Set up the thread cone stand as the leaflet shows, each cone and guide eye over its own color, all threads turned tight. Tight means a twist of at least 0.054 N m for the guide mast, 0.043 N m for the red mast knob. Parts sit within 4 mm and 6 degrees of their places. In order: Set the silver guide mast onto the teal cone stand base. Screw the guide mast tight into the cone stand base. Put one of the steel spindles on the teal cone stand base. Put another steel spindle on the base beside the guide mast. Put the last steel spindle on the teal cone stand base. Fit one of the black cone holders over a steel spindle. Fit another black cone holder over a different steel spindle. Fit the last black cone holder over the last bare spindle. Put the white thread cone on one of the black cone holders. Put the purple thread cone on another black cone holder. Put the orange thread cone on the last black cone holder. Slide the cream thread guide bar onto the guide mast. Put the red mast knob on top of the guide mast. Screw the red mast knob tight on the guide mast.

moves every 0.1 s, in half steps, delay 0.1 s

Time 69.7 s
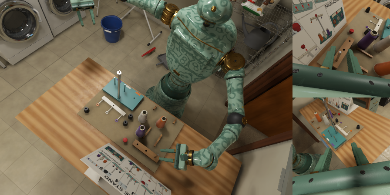C561 R446669441534557425409500459050e486665514 L550720286419557515518500598030e646694328

hold
L497508501
L495520502
L488534504
L484544503
L485542505
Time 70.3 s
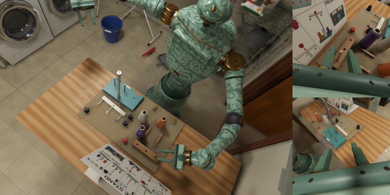C561 R446669441534557425409500459050e486665514 L548724286420558515518500598030e645696328

L488536504
L493524502
L497512501
hold
L500500500
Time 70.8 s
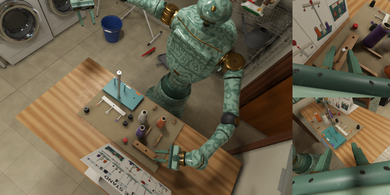C561 R446669441534557425409500459050e486665514 L545733287420557515518500598030e641699330

L500500500498500499470
hold
hold
hold
hold
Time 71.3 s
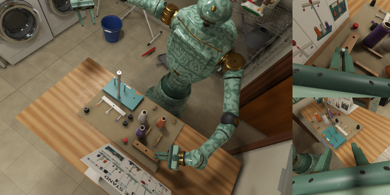C561 R446669441534557425409500459050e486665514 L545733287420558514518501598007e641699330

hold
L502492501
L502484501
L500472500
L499460504
L497444514
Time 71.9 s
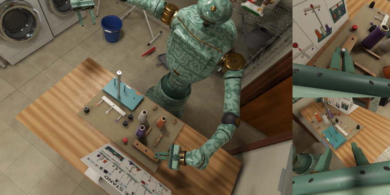C561 R446669441534557425409500459050e486665514 L545729287420558514518501598007e642698329

L492434527
L483424551502502501500
L475424572
L468432593500504500500e507492498
L465444606500504500500
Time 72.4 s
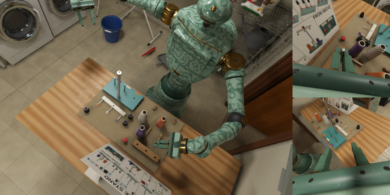C561 R446669441534557425409500459050e486665514 L540710299420558515518500598007e646692327

L461458616502504501500
L458470619502504501500
L456484622500504500500
L457494621500504500500
L457504621502504501500
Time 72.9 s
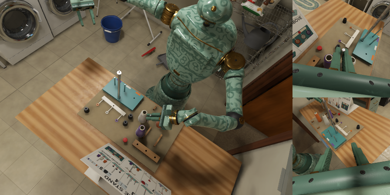C561 R446669441534557425409500459050e486664514 L530702328420558517521501598007e642692327

L458514619502504501500
L460528619
L462538614500502500500
L463554604500504500500
L469568589
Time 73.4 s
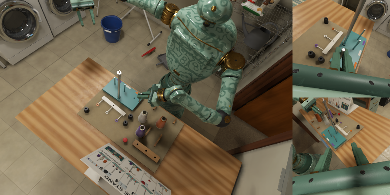C561 R446669441534557425409500459050e486664514 L517709363421558520525500597007e628698331

L477572566
L488566544502502501500
L496548522
L499528508
L499512502
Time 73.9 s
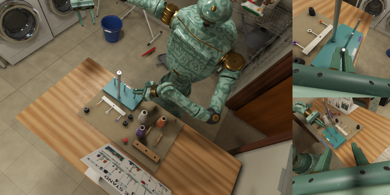C561 R446669441534557425409500459050e486664514 L512726376421558522526499596007e622709338

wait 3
L502498501
hold
L500502500
L500504500497500501500
L500506500
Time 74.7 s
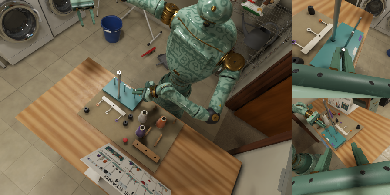C561 R446669442534557425409500459050e486664514 L512727376421558522526499596007e622710339

L500508500
L500510500
L502510501
L502510501
L500512500
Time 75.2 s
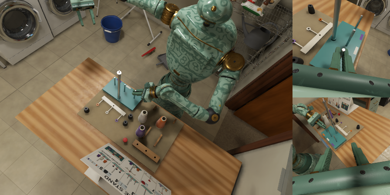C561 R446669442534557425409500459050e486664514 L512729376421558521526501596007e622711339

L500508500
L502508501
L502508501
L500506500
hold
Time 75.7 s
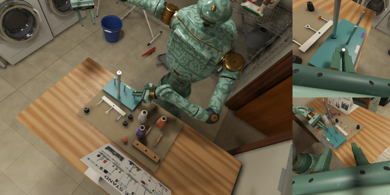C561 R446669442534557425409500459050e486664514 L512732376421557521526501596007e623713340

hold
R499500485500502500496 L500500500500500500523
R497504467500506500500 L502500501500500500540
R498518442500512500500 L507490498500500500539
R500532421499518502500 L512478496
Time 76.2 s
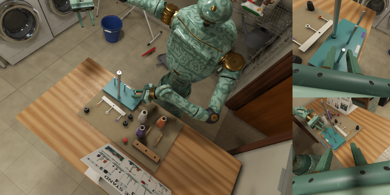C561 R445670438533557425408501461046e485665513 L512732376421558521526501596042e623713340

R503548405499524502500 L523458489
R505562395500526500500 L537438482500502500500
R506570393500528500500 L551426466
R507572396497528501500 L561424452500504500500
R507574400497528501500 L569424440500506500500
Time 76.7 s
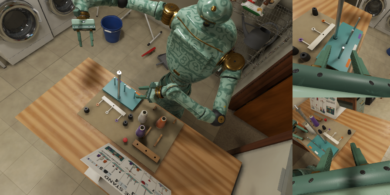C561 R446684413516558420402501481046e484672507 L520720371421558521527501596050e629706334

R505576400500528500500 L573428431500506500500
R505578400500528500500 L574432423500508500500
R505582400499528502500 L573436418503508499500
R505582401499528502500 L574438417502506501500
R504582403499528502500 L574440417500506500500
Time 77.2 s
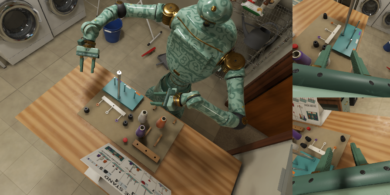C561 R447705385496558419400501506046e482681494 L539701352422558526532500595050e650693328

R503586405499528502500 L575440415500508500500
R502586409499526502500 L575440415500508500500
R500582419499524502500 L575444415500506500500
R499574434499518502500 L573444414500506500500
R498556454499512502500 L573446414500506500500
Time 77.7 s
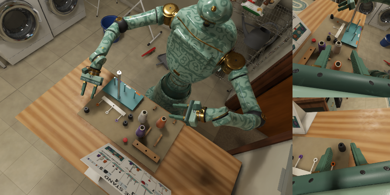C561 R447728360476558422404500529046e486691470 L559685330424558530537500593050e666683328

R498538471 L573446414500506500500
R498518489500504500500 L569448419500506500500
R499504497 L560456431
L545466448500502500500
L529480468
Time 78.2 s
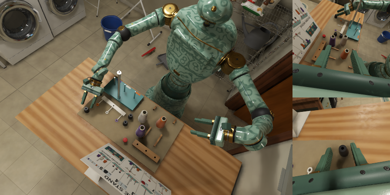C561 R447737353472557423406500535046e491695461 L578672308426557535542500591050e669675328

L514490484
hold
hold
hold
hold
R499506497
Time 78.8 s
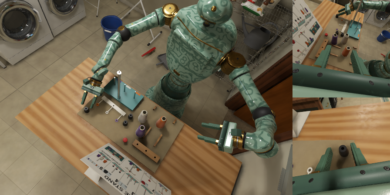C561 R447737353471557423406500535046e491695461 L582669304426557535543500590050e668673328

R498514495
R495526492
R492532488500502500500
R494530487
R497524490
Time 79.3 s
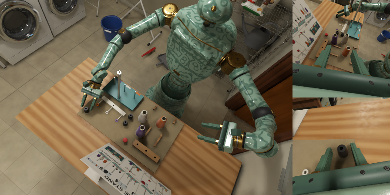C561 R446742351471557423406500535046e493697456 L582669304426557535543500591050e668673328

R498516493
R497510497
hold
hold
hold
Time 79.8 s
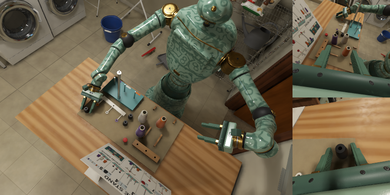C561 R445746349471557423407500536046e497699452 L582669304426557535543500591050e668673328

R499498502500500500478
hold
hold
R502498501
R502498501500500500492
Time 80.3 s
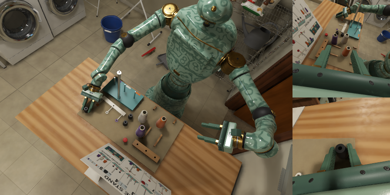C561 R445746349471557423407500536030e496699452 L582669304426557535543500591050e668673328

hold
hold
R501488503500498500500
R504474506500496500500
R514450514500488500500
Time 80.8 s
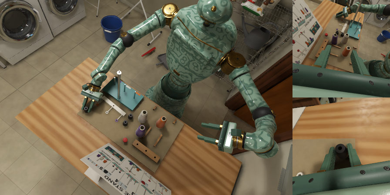C561 R445745349471557423406500535030e496698452 L582669303426557535543500591050e668673328

R526432527500478500500
R542420548501468498500
R556414561501458498500
R568418576500452500500
R574428583498450499500
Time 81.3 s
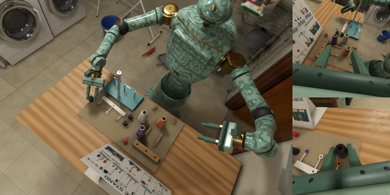C561 R455725361492558419400500509030e487691470 L582669304426557535543500590050e668673328

R579436591499450497500
R582448595501450498500
R581466597500450500500
R578486593501454498500
R563508577501462498500
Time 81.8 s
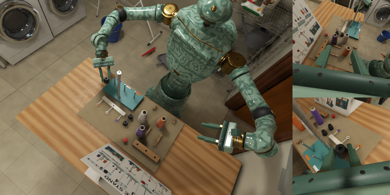C561 R476713385527558423406499466030e483687494 L582669304426557535543500590050e668673328

R545522555499472497500
R528526534499484497500
R511520515500494500500
hold
R502502501
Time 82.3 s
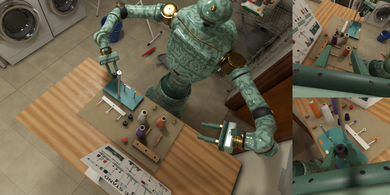C561 R484718396540557429413500451030e485688503 L582669304426557535543500591050e668673328

hold
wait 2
R502502501
R502504501
R501506503
R501508503
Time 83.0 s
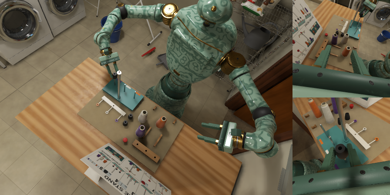C561 R484718396540557429413500451030e485688503 L582669304426557535543500591050e668673328

R501508503501500498500
R500508500
R500508500
R502508501
R502508501
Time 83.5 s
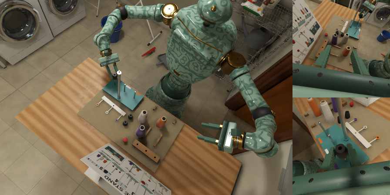C561 R484721396541557429413501451030e485689503 L582669304426557535543500591050e668673328

hold
R500502500
hold
hold
hold
R501508503
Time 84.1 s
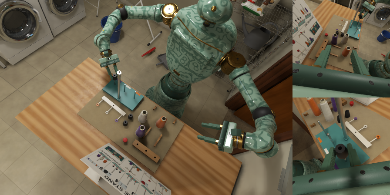C561 R484722396541557429413501451030e485690503 L582669304426557535543500591050e668673328

R501520503
R500536500
R500550500
R502558501e505518498
R501556503e505516498
